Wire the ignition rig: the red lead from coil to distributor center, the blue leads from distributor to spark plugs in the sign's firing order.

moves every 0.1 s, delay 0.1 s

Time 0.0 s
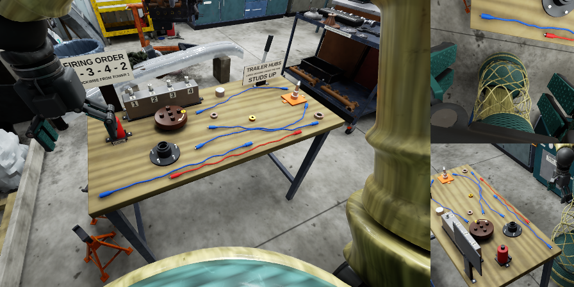C546 R428576330500600500595500530112e534463317

hold
R501500501
R501500502 B499500503
R502500503500501500500 B498500506
R502500503 B498500508
R503499505500501500500 B498500510
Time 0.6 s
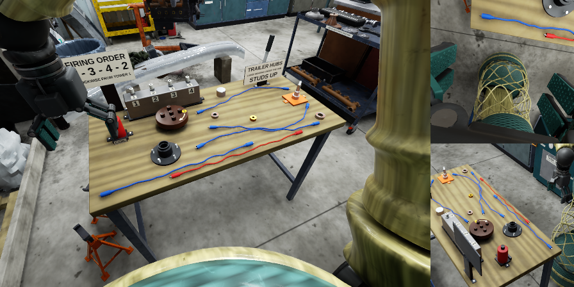C546 R428576331500600500596500529112e534463317

R505500508500502500500 B497500513
R507500509500502500500 B496500515
R508500509500502500500 B495500517
R509500511500503500500 B494500518
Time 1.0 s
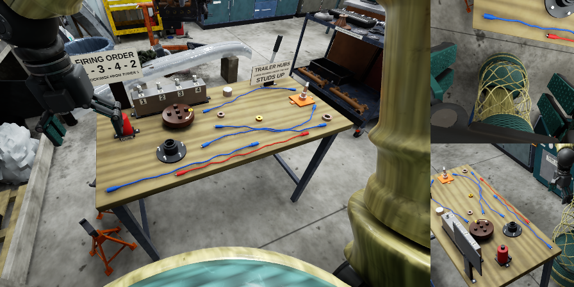C546 R430576334499600500596500527112e536464318

R511500513500503500500 B494500520
R513499514500503500500e511501504 B494500521
R514500515500504500500e512501504 B494500522
R516501516501505499500e512501502 B494500523
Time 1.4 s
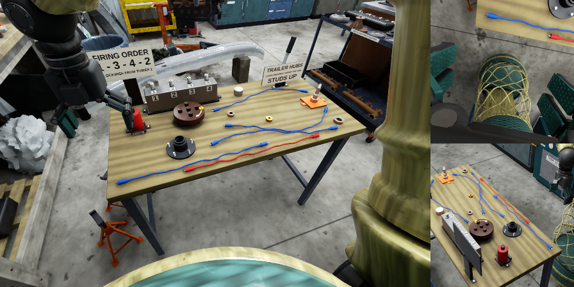C546 R435576340499600500597501523112e541464319

R517500516501504499500e513500501 B494500524
R517499515500504500500 B494500523
R518500515500505500500 B493500523
R519500515500505500500 B493500523
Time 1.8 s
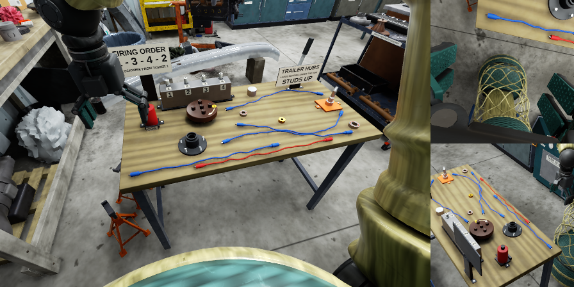C546 R442576346500600500599500517112e546464320

R519499514500504500500 B494500522
R518499514500504500500e515501501 B495500520
R518500514500505499500e514501501 B495500519
R518500512500504499500e513500500 B495500518
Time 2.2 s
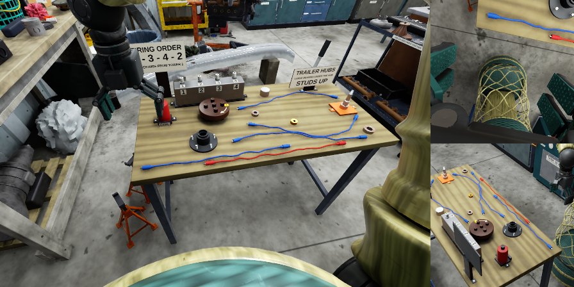C546 R451576353499600500600501509112e553464320

R516500509501504500500e512500499 B495500516
R515500508501504500500 B496500513
R514500508500503500500 B497500511
R513500507500502500500 B498500509
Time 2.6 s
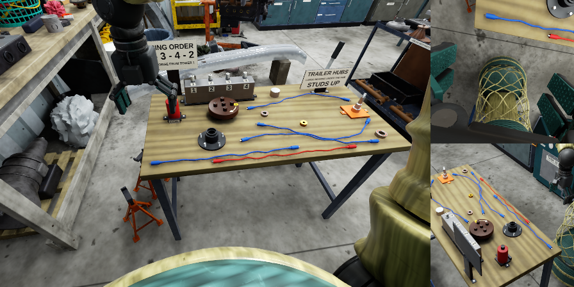C546 R458576358499600501600501503112e559464320

R510500505500502499500 B498500507
R508499503500502499500 B499500504
R506499502
R506500502500501500500
